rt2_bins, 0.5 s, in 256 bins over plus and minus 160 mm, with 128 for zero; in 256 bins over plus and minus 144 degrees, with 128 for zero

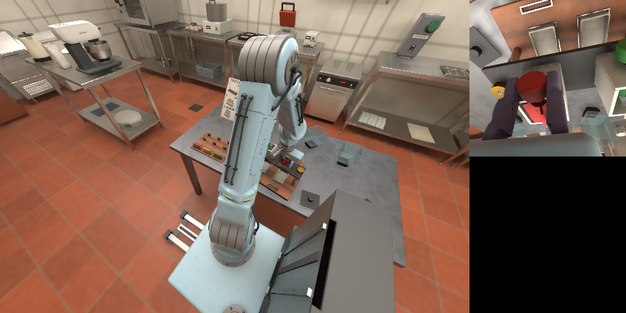R 34 -395 203, -1 -1 -100, 99 -14 -1, 30. Base. Camera -20 118 778, 34 -55 -76, -85 -52 0

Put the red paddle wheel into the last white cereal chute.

0 128 128 106 128 128 128 253 128 128 128
